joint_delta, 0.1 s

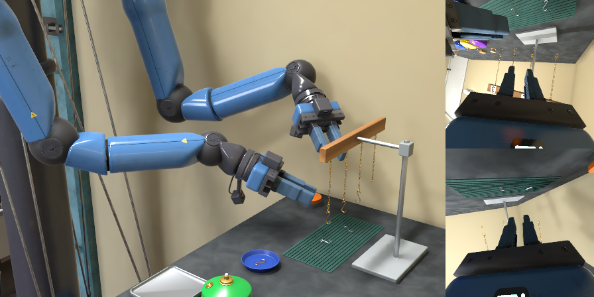R joints -47 12 77 -50 -35 56, 572 162 90, 88 29 -38, -32 95 0, 18. L joints 16 8 104 45 -76 -52, 605 205 174, 65 -53 -54, 63 77 0, 24. Torso joints 660. Camera 1055 -815 578, -55 77 -34, 82 58 -2

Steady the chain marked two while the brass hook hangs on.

done
